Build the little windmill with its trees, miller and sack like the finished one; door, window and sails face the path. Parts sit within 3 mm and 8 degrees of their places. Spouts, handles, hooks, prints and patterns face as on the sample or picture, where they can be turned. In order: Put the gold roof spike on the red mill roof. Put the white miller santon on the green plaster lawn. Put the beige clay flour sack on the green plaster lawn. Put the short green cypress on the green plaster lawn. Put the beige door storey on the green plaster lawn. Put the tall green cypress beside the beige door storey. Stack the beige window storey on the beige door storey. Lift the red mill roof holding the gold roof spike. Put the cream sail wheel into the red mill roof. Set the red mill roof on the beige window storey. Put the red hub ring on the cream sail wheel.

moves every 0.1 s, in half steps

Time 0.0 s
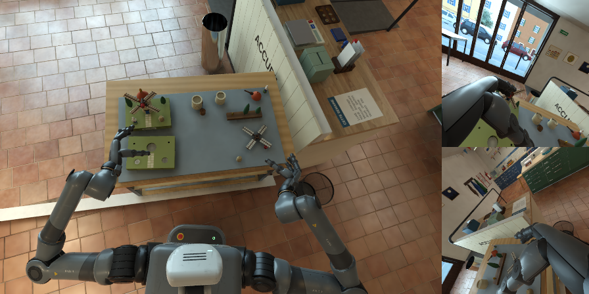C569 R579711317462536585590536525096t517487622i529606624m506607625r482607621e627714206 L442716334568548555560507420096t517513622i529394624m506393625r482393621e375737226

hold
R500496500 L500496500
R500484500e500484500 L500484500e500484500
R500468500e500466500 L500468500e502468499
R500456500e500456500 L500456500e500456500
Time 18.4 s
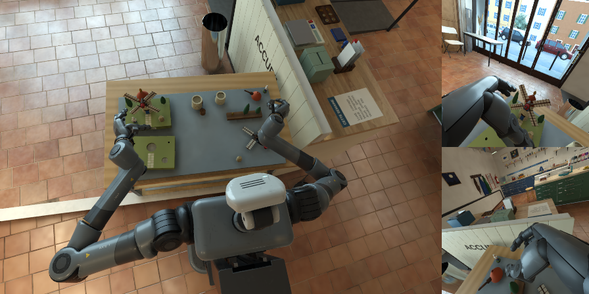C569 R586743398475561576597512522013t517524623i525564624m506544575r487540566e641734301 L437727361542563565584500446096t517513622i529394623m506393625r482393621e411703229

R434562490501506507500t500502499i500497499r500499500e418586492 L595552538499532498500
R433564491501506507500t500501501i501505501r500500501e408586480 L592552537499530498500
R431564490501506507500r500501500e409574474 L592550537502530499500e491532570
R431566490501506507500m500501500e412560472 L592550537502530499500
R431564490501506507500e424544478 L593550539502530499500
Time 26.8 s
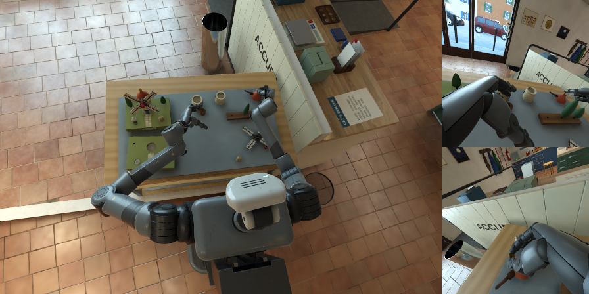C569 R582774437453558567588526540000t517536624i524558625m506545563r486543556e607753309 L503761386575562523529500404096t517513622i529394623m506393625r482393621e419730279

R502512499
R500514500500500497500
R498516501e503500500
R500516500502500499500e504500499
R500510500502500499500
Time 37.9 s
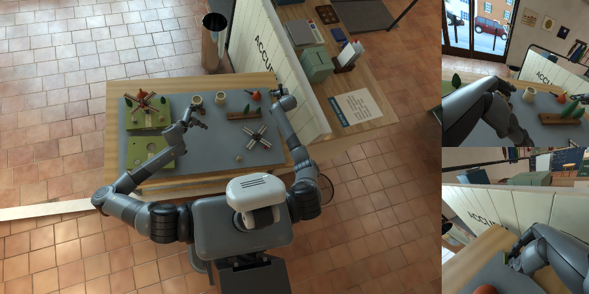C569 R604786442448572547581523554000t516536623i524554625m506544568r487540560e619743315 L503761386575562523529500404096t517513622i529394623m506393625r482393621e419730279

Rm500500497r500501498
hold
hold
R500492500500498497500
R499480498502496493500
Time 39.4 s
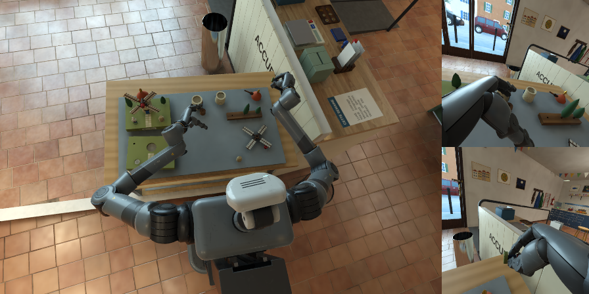C569 R595745432474582551557471577000t517536623i524554625m506544566r487542559e634734310 L503761386575562523529500404096t517513622i529394623m506393625r482393621e419730279

R434486427514482472500t501509497i499490496m500501499
R428496420514480472500t502510497i499489496m500501498r500500498e516508462
R426500418512480470500t503512497i499488495e515504468
R426502418512480470500t503513496i499487494e511506471
R426504418512480470500e506508478
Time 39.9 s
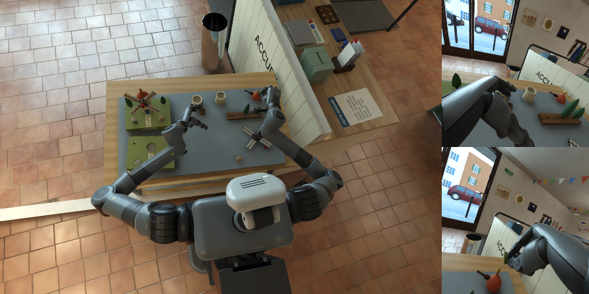C569 R576744410487581558530448580000t517537623i524553625m506545564r486542557e638737301 L503761386575562523529500404096t517513622i529394623m506393625r482393621e419730279

R426502418512482470500r500501500e502506483
R423502418512482470500e500506490
R425502419511480471500
R426504418511480471500
R426504418512480470500
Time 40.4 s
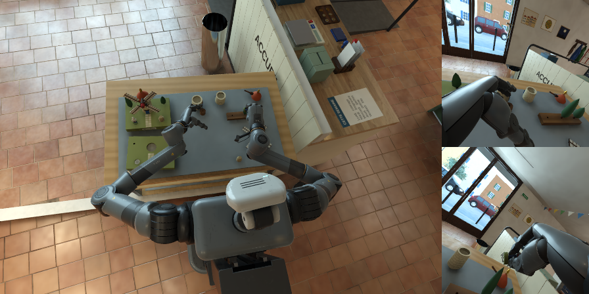C569 R556744387499575566499434575000t516537623i524553624m506545564r486543557e638739298 L503761386575562523529500404096t517513622i529394623m506393625r482393621e419730279

R426502418512480470500e483514508
R426502418512480470500e477516513
R428502420512482470500e470520513
R428504420512482470500e463524514
R427508422512480470500e461524515
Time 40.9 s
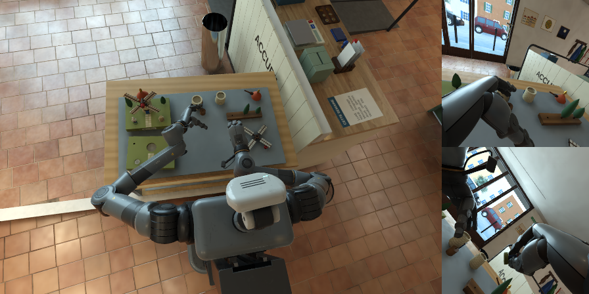C569 R536744365507565576467430563000t516537623i524553624m506545564r486543557e630744301 L503761386575562523529500404096t517513622i529394623m506393625r482393621e419730279

R432514426510480470500e461522512
R445532439511480469500e473514508
R456552453512480470500e488506504
R471572469512480470500e501498504
R482590481512480470500e509492505
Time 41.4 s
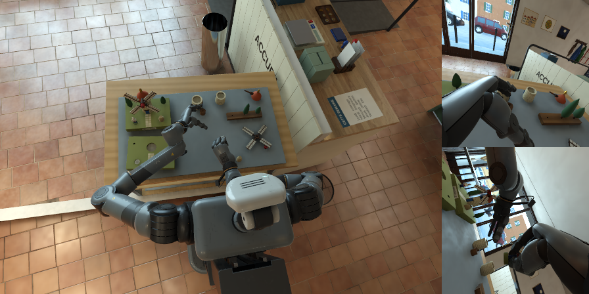C569 R524757351510552585437438546000t516537623i524553624m506545564r486543557e625748303 L503761386575562523529500404096t517513622i529394623m506393625r482393621e419730279

R490598487511480471500t505512496e508490507
R491598489511482471500e503494508
R491594489510484474500e495498506
R491584492508486478500e492502506
R495566494503490485500
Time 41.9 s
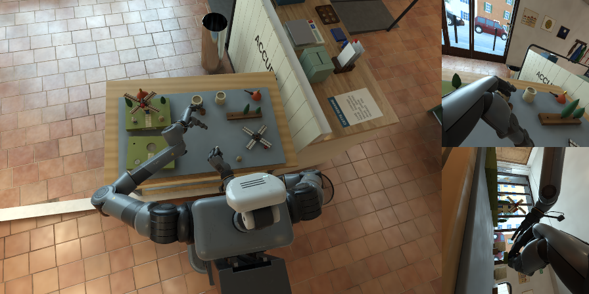C569 R522782349508541591418451529000t517537623i524553624m506545564r486543557e624747305 L503761386575562523529500404096t517513622i529394623m506393625r482393621e419730279

R498548497501494492500
R499530498t503511497i499490496
R500514500t503507498i499493497
R500504500t503505498i500495498r500499500
Rm500500501r500499501
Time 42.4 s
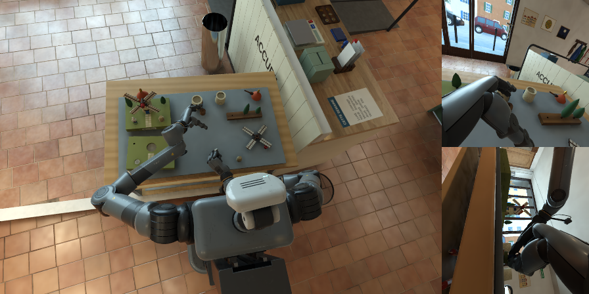C569 R522787349507541591416453528000t518536623i524554625m506545564r486543557e623748304 L503761386575562523529500404096t517513622i529394623m506393625r482393621e419730279

R500500500
Rt502506499m500499502
hold
hold
hold
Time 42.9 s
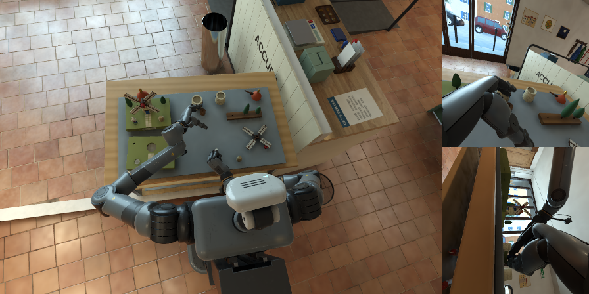C569 R522787349507541591416453528000t518536624i524554625m506544566r487542558e623748304 L503761386575562523529500404096t517513622i529394623m506393625r482393621e419730279

R500500500499500496500
R499500498500500490500
R497500500499500483500
R496500501497500480500
R496502501497500482500
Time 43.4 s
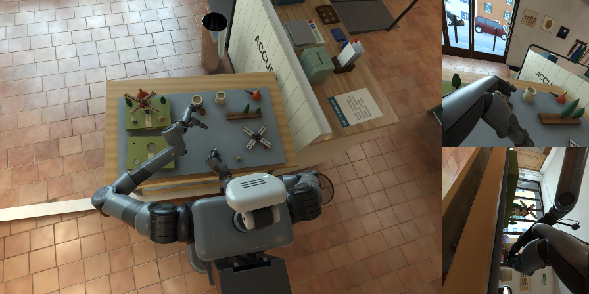C569 R521787349512541590411465528000t518536624i524554625m506544566r487542558e622748304 L503761386575562523529500404096t517513622i529394623m506393625r482393621e419730279

R497506500497500487500
R497506500499500493500
R497506500500500497500
hold
hold
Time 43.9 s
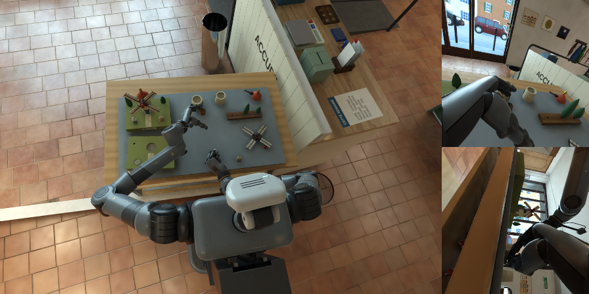C569 R520789349514541590409469528000t518536624i524554625m506544566r487542558e621749304 L503761386575562523529500404096t517513622i529394623m506393625r482393621e419730279

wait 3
Lm500501500
Lm500515500r501508501
Rt501506498r500500501 Lm500547486r503537497
Li500501500m500556466r505562472
Lm500544454r504556453
Lm500520464r502530451
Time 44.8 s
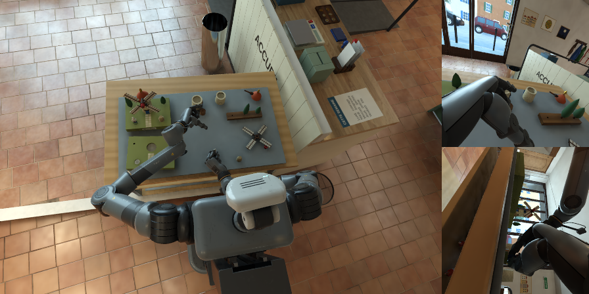C569 R520789349514541590409469528000t517536624i524554625m506544566r487542559e621749304 L503761386575562523529500404073t517513622i529395624m506451594r487453597e419730279

Lr500507471
Lm500501494r500500489
Lm500500498r500499496
Rt501503499i500497499
R502498499t500500501i500499500 Lr500500499
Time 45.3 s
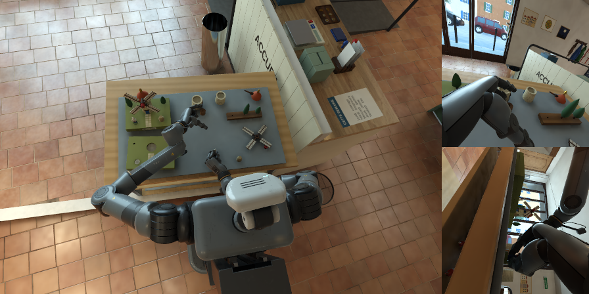C569 R520789349514541590409469528000t517536624i524554625m506544566r487542559e621749304 L503761386575562523529500404071t517513622i529395624m506456575r487459567e419730279

Rt500499500i500501500
Rt500499500i500502500
Rt500498499i500502499 L500500497t500495502i499510502
Rt500497500i500503500 L501502494500502500500t500489502i499516502
R499496496t500492500i501509500m500500503r500499503 L501506489498504501500i499515501
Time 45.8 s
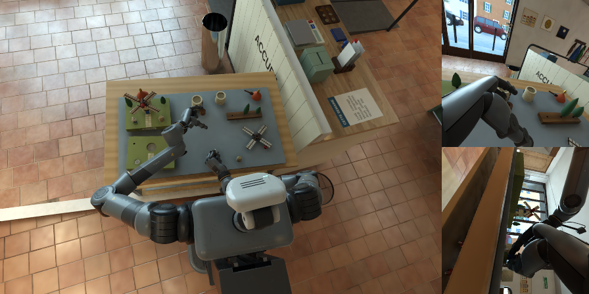C569 R521788349515541590409469528001t517533624i524557625m506544566r487542559e621749304 L503762385575562522528500404058t517506624i528407625m506456575r487460567e419730279

R498494491t500492500i501511500m500500506r500499505 L505512481496506501500t500489501i499511500
R497488482m500500506r500498506 L506516472494508502500t500489500i499510500
R494478469m500500505r500499505e499502496 L507518467494510502500t500490500i499511500
R495468464497500502500m500500504e502502493 L507518464494510502500t500490500i499511500
R494462466491500507500r500500502e505502491 L508522461493510501500t500490500i499510500
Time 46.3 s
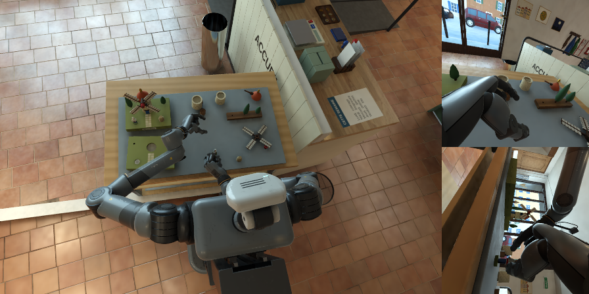C569 R519783341514543589410469529013t517526623i525567624m506544574r487540566e621750303 L505767376576564513521495402035t517491624i526423625m506456575r487460567e417726277

R498460478486502511500 L509522460493512501500t500491500i500506500
R500460497481504518500 L508520461492512503500t500493500i500504500
R503462510476504521500 L509520463492512503500t500492500
R503464518473502524500 L507522464493512501500t500495499i499510498m500500499r500500499
R504464522472502526500 L509522463493512501500t500500499i500501500r500500499
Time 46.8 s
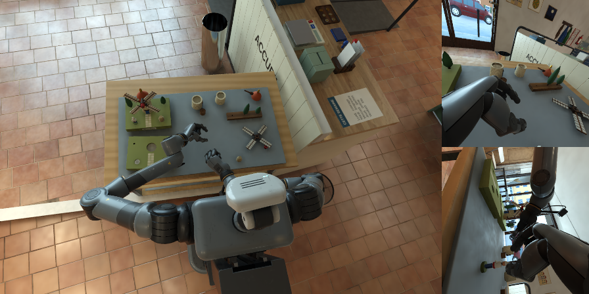C569 R519773342506563577417460539013t517525623i525567624m506544575r487540567e626748301 L507773365576565500510489401019t517480624i525433624m506456575r487460567e414722275

R504464522472504526500 L508522461492512503500t500498499i500501499
R504464522473504524500 L508520461492510503500t500499500i501495501r500500501
R504464522473504524500e517480509 L507520464494510502500r500500501
R504464522472504526500e520478510 L509520465494510502500m500500501
R504464522472502526500 L508516471494510502500
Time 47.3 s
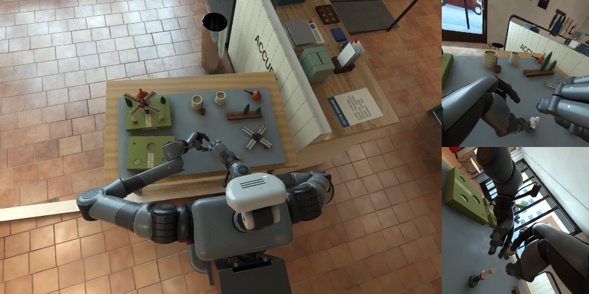C569 R520764347490582557430454554013t517525623i525567624m506544575r487540567e631743303 L510778355573567489500483402020t517479623i526429625m506456575r487460567e412719274

R504466522473502524500 L506514478496508501500
R506466521473504524500 L503508485497504500500
R508470519473504524500
R509476515474504525500 L500500497
R513482507474504525500 L500500500
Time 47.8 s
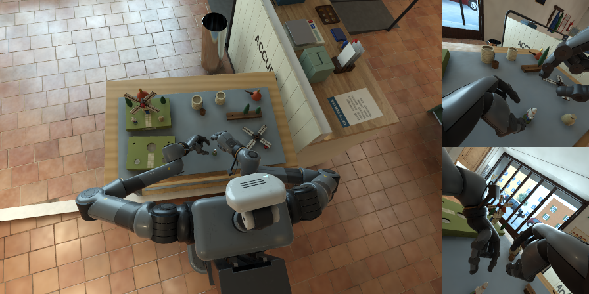C569 R521756352472589535442455568013t517525623i525567624m506544575r487540567e637738303 L510780352573567485498481402020t517479623i526429625m506456575r487460567e412718274

R517490499471504525500
R521496494471504525500
R523500490474504525500e534474469
R521504488474504525500e536464475
R519506482471502525500e537448486
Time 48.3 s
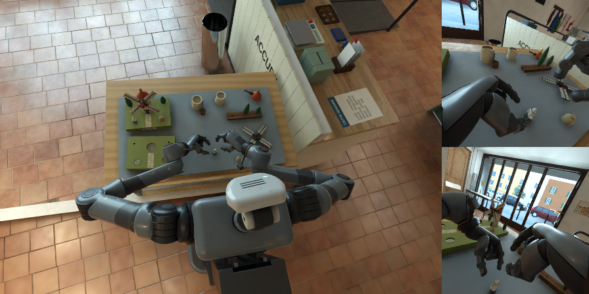C569 R526756349451586512455463581013t517525623i525567624m506544575r487540567e646730295 L510780352573567485498481402020t517479623i526429625m506456575r487460567e412718275

R516508478471502525500e533448487
R514510476473504524500e525470473
R514512472471504525500e518488458 L500500500500502500500
R514512469471502525500e516494452
R515514471473502524500e512496453
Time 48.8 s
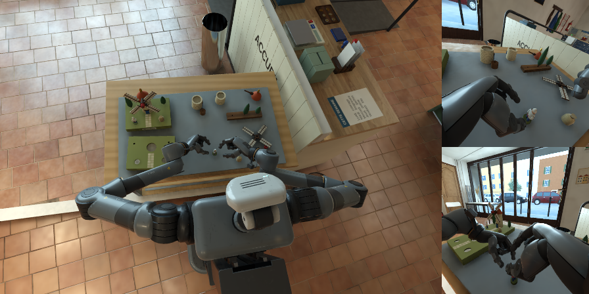C569 R530758340432573491464478591013t517525624i525567624m506544575r487540567e652723287 L510780352573567485497481402020t517479623i526429625m506456575r487460567e412717275

R514514472473504524500e509498453
R514514472472504526500e507498454
R512514470472504526500e506498455
R512514473474504522500e503498462
R510510477478502520500e502498470
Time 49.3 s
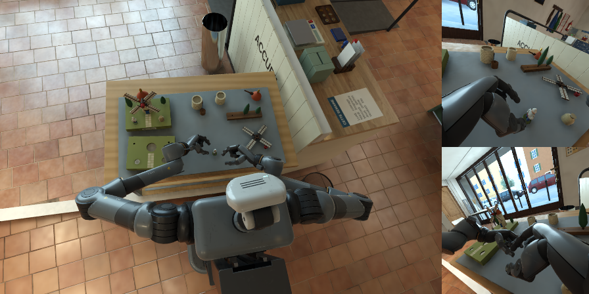C569 R533761332417551478471494596013t517525624i525567624m506544575r487540567e654722275 L510780352573567485497481402020t517479623i526429625m506456575r487460567e412717275

R507508482484502515500 Le500496503
R504506489489502509500
R504504495494500505500
hold
hold
hold
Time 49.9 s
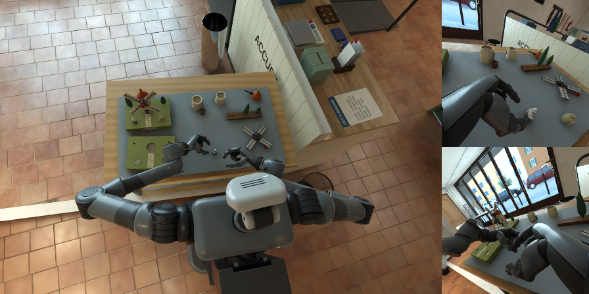C569 R534762330414544475472499596013t517525624i525567624m506544575r487540567e655721271 L510780352573567485497481402020t517479623i526429625m506456575r487460567e412716275

hold
hold
L506506498
L515512496
L526522495500502500500
L535530493500504500500
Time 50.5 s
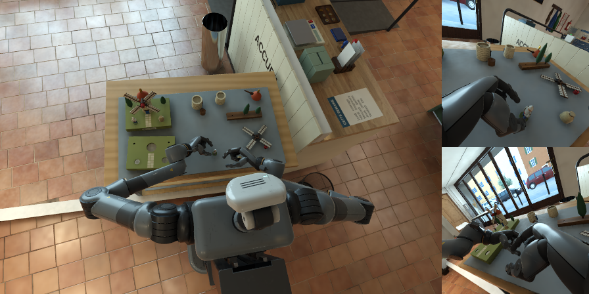C569 R534762330414544475472499596013t517525624i525567624m506544575r487540567e655721271 L515784351573567484496481402020t517479623i526429625m506456575r487460567e413720276

L534530494500504500500
L526524495t500498500i500504500
L515516496t499495500i499506500
L508508497i499506499
Lt500496500i500507499
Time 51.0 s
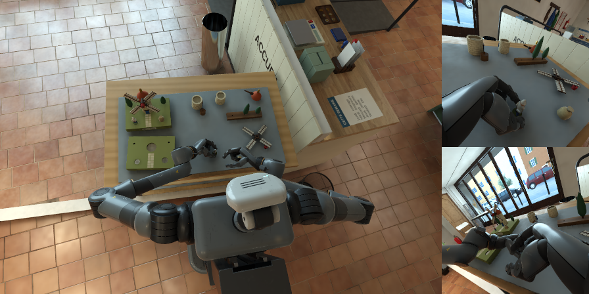C569 R534762330414544475472499596013t517525624i525567624m506544575r487540567e655721271 L520788350573567483495481402013t517475623i525435625m506456575r487460567e417727277

Lt500496500i499506500
Lt500496500
Li500504500
Lt500496500i499506500
Lt500496500
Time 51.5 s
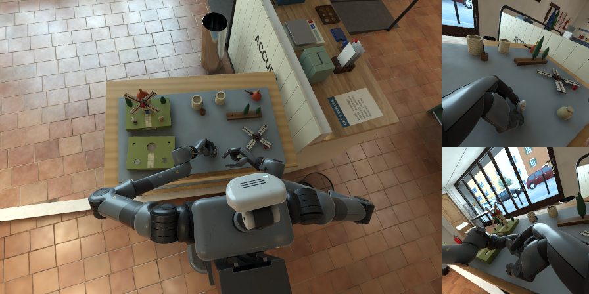C569 R534762330414544475472499596013t517525624i525567624m506544575r487540567e655721271 L520788350573567483495481402005t517470624i524442626m506456575r487460567e417728277

Lt500499500i500501500
Lt501495498i500505497m500500499r500500499
L500496500t501490497i499510495m500500497r500500497
L500488500t502487496i499513494
L500478500i499512496m500500497r500500497
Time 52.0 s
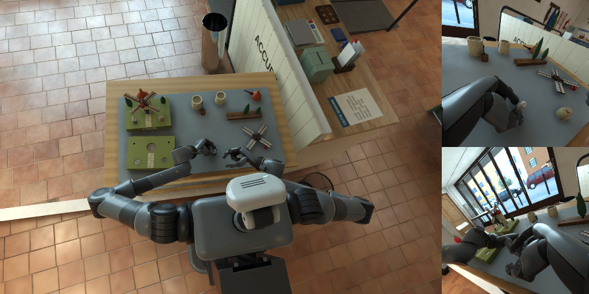C569 R534762330414544475472499596013t517525623i525567624m506544575r487540567e655721271 L520787350573567483495481402003t516469623i524443624m506456573r487460564e417727277

L500472500m500500497r500500497
L500476500m500500497r500500497
L500484500m500500497r500500497
L502492499
Li499512495m500500497r500500497
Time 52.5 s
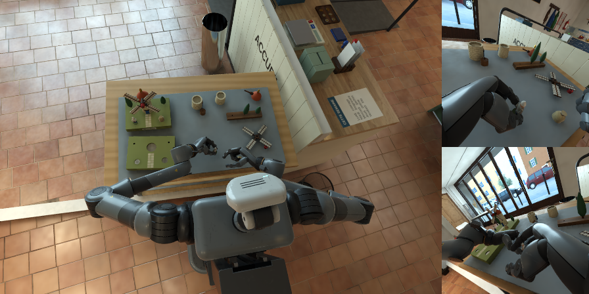C569 R534762330414544475472499596013t517525624i525567624m506544575r487540567e655721271 L520782350573567483495481402003t516469623i524443625m506456569r487460560e416724277

hold
hold
Lm500500497r500499498
hold
hold
L497496500500498500500m500499499r500498499
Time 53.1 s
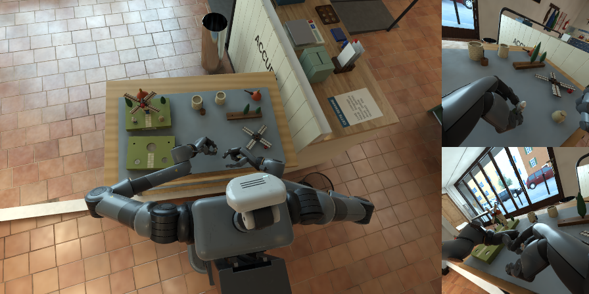C569 R534762330414544475472499596013t517525623i525567624m506544575r487540567e655721271 L520782350573567483495481402003t515469623i524444625m506456564r487459557e416724277

L490492497500494500500
L482484493500486500500
L474474492500476500500
L467468490500470500500e493506445
L463466488500466500500e492504441
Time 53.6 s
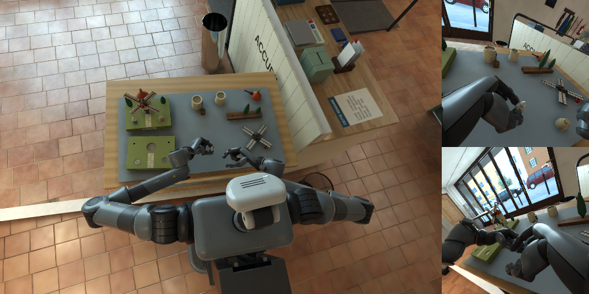C569 R534762330414544475472499596013t517525623i525567624m506544575r487540567e655721271 L514777349574567495511481403003t515469623i524444625m506455564r486457556e414726267

L456468486500464500500
L452474487500464500500
L443484486499464498500
L439492484499464498500
L435496482500462500500
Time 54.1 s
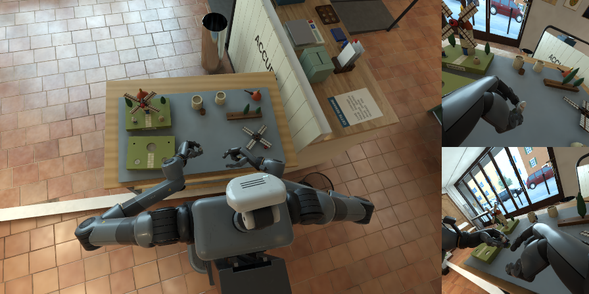C569 R534762330414544475472499596013t517525624i525567624m506544575r487540567e655721271 L499771346572566521544480412003t515469623i524444625m506455564r486457556e413725249

L434500483502462499500t504488497e505490435
L432502484500464500500e506488439
L435500485500464500500e512494443
L434500483499462498500
L432502484499462498500
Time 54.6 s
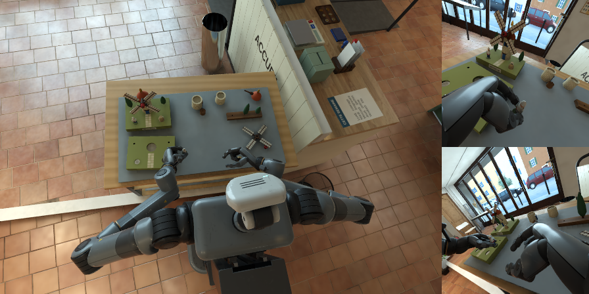C569 R534762330414544475472499596013t517525623i525567624m506544575r487540567e655721271 L480770342561566544572479433003t516469623i524444625m506455564r486457556e416722232

L435502485500464500500
L433500486500464500500e517498459
L433500486500464500500e516498465
L433502486500462500500e531518458
L433500486500462500500e544532456
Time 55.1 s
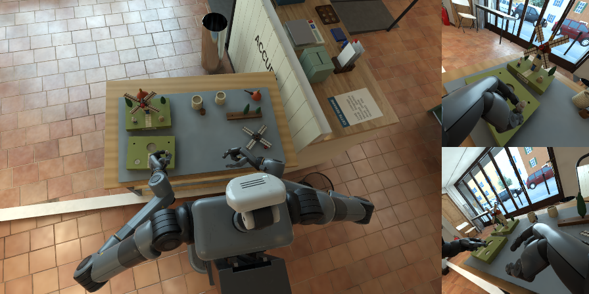C569 R534762330414544475472499596013t517525623i525567624m506544575r487540567e655722271 L460771338542566563590478462003t516469623i524444625m506455564r486457556e421723220

L436500486500464500500e552540460
L436500486500464500500e554542466
L435502487499462498500e548538478
L437504488499462498500e553546487
L441506490500462500500e554550494
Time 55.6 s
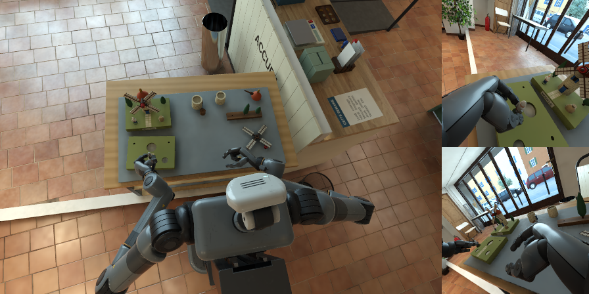C569 R534762330414544475472499596013t517525623i525567624m506544575r487540567e655721271 L441771334519566573597477495003t516469623i524444625m506455564r486457556e435733212

L446508489498462501500e555552503
L453510491498464501500e556552510
L459516493500468500500
L465520494500474500500
L476524496500482500500
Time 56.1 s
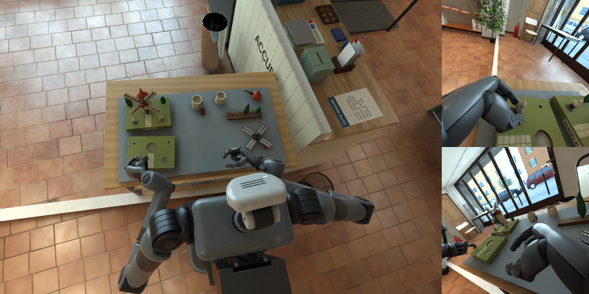C569 R534762330414544475472499596013t517525624i525567624m506544575r487540567e655721271 L428775332496566575594477526003t516469623i524444625m506455564r486457556e447744214

L486524498500490500500
L494520499
L500512500
hold
L500502500
